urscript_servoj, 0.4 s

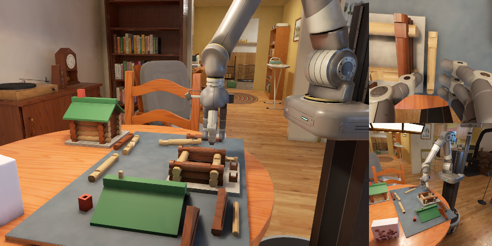R joints -15 17 -26 137 9 33 70, 414 -54 111, 0 1 -100, -24 -97 -1, 30, tips 0 -28 176, 30 25 178, 0 25 178, -30 26 178. Torso joints 731. Base. Camera 566 832 404, -6 -96 -27, -100 5 2
servoj([-0.2651, 0.3011, -0.4529, 2.3907, 0.1507, 0.5751, 1.2279])
rq_move(205)
set_thumb([0.000, -0.028, 0.176])
set_index([0.030, 0.025, 0.178])
set_middle([0.000, 0.025, 0.178])
set_ring([-0.030, 0.026, 0.178])
set_torso([0.731])
set_base([0.000, 0.000, 0.0000])

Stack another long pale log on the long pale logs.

servoj([-0.1693, 0.3927, -0.3875, 2.4049, 0.2720, 0.4605, 1.1390])
set_thumb([0.000, -0.027, 0.176])
set_ring([-0.030, 0.025, 0.178])
set_base([0.000, 0.000, -0.0003])
